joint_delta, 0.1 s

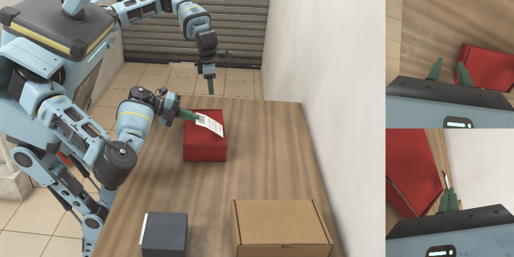R joints 84 29 -88 128 -10 -94 -6, 504 -58 158, 94 9 -33, 33 4 94, 0. L joints 133 34 -117 98 97 -69 67, 541 181 146, 12 1 -99, 10 -99 0, 36. Torso joints 428. Base. Camera 604 -1030 799, -9 81 -58, 99 12 1

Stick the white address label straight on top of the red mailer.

R497410492459489455494499 L502500501501500499500500 B500500500
